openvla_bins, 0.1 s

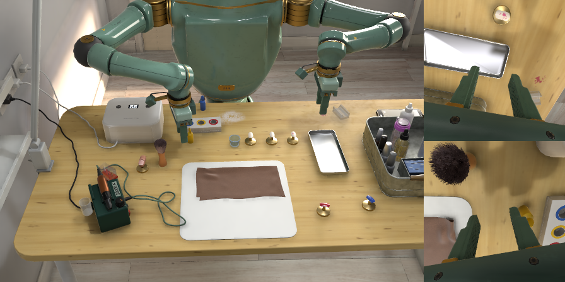R -92 -22 1430, 2 76 65, -27 -63 73, 42. L 340 -110 1428, 2 75 66, -2 -66 75, 42. Base. Camera 1753, -2 -76 -66

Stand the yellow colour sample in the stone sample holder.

130 124 133 128 128 128 97 128 128 128 128 128 128 97 128 128 128
